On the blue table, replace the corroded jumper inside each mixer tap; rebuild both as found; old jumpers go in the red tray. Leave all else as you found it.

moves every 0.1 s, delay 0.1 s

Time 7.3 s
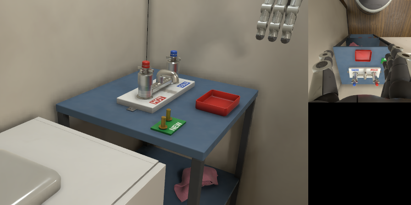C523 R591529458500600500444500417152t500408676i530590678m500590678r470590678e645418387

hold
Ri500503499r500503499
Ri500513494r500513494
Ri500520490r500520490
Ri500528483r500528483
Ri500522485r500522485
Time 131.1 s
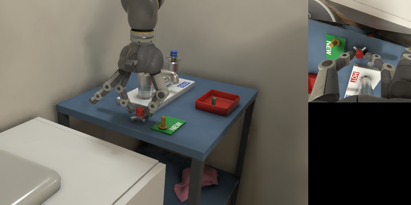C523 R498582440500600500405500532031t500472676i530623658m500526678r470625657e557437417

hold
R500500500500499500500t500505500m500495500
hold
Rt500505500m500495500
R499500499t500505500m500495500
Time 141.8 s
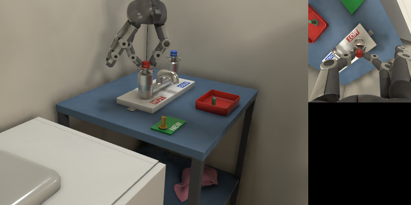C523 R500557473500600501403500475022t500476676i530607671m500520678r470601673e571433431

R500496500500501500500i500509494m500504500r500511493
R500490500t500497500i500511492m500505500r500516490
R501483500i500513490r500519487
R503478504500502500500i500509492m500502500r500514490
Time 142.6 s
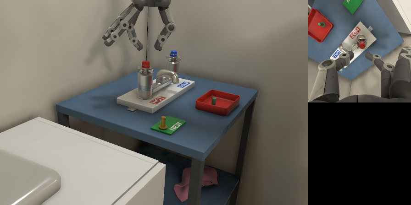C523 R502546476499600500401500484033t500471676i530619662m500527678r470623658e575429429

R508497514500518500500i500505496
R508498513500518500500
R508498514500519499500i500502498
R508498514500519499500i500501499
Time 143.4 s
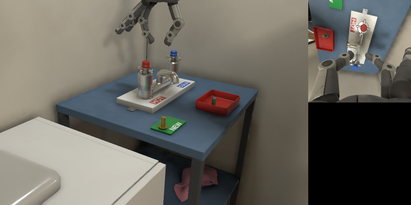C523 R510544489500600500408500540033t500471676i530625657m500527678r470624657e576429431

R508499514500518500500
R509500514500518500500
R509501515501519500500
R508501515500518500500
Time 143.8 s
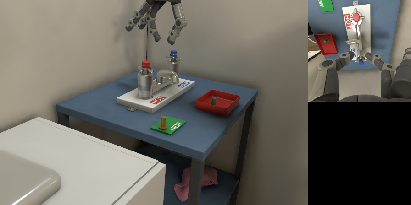C523 R515544496500600500426500567033t500471676i530625657m500527678r470624657e575430432

R508500514500518500500
R509501515500518500500
R509501514500519500500
R509502514500519500500
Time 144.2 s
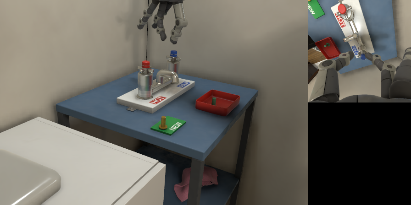C523 R518544501500600500444500583033t500471676i530625657m500527678r470624657e575431433

R508502514500518500500
R509504515501516500500
R509508515501514500500
R507517512500509500500
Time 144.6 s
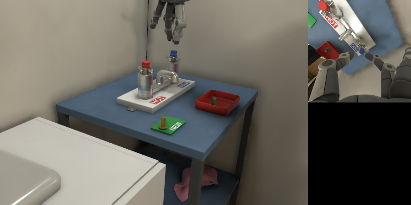C523 R523546508500600500472500596033t500471676i530625657m500527678r470624657e574433435

R504526507500504501500
R502529503
R500525500
R500519500
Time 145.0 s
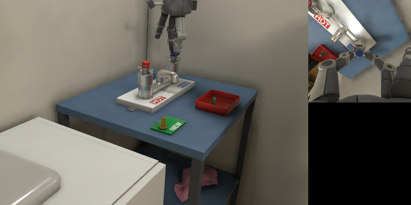C523 R524555511500600500478500598033t500471676i530625657m500527678r470624657e572437439

R500512500
R500507500
R500504500
R500502500
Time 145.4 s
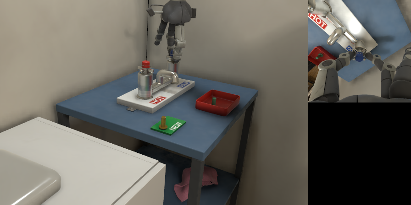C523 R524562511500600500478500598033t500471676i530625657m500527678r470624657e570439441

hold
hold
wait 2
R500500500500499499500t500506500m500494500
R500500500500498499500
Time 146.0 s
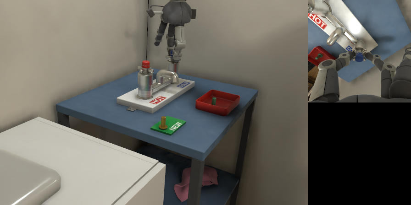C523 R524562511500600500478499598033t500471676i530625657m500527678r470624657e570440441

Rt500506500m500494500
Rt500506500m500494500
Rt500501500m500494500
Rt500508497i500499501m500489496r500499501
Rt500523490i500495504m500467483r500495504
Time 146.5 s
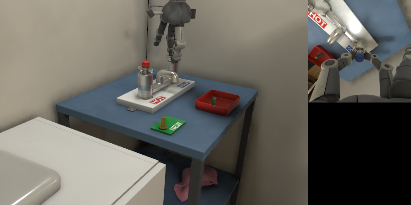C523 R524562511500600500476500597021t500476677i530625657m500520679r470624657e570440441

Rt500537480i500493506m500450466r500493506
Rt500533483i500493506m500454471r500492506
Rt500527487i500492506m500461478r500492506
Rt500521491i500492506m500468484r500492506
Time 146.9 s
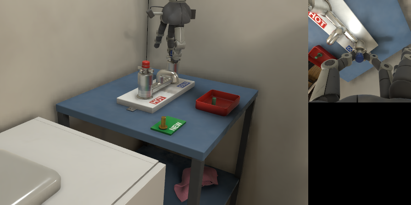C523 R524562511500600500476500597016t500478675i530620661m500518677r470619661e570440441

Rt500518492i500492506m500473487r500492505
R500497500i500492505r500492505
R500496500i500492505r500492505
R500495500t500521491i500494504m500470485r500492505
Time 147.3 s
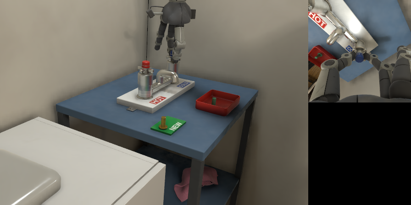C523 R524562511500600500476500597017t500478675i530609669m500518678r470608669e570440441

R500493500t500525489i500494504m500464481r500492504
R500492500t500529486i500496502m500459476r500491504
R500494500t500528487i500499500r500492504
R500498500t500522490i500498501m500466482r500493503
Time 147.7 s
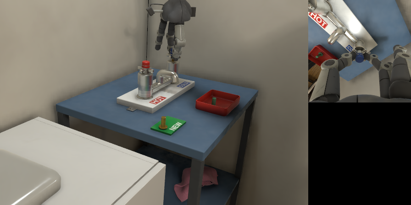C523 R524560511500600501476499597016t500479675i530602674m500518678r470598674e570439440

R500499500t500518493i500496502m500472487
R500498499i500496502r500498501
Ri500498501r500501500
hold
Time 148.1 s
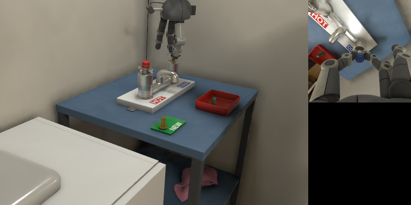C523 R524559511500600501476500597017t500479675i530598675m500519678r470592677e570439440

R501500500
hold
hold
R500497500t500516494m500475489r500501500
R500493500t500512496m500480492
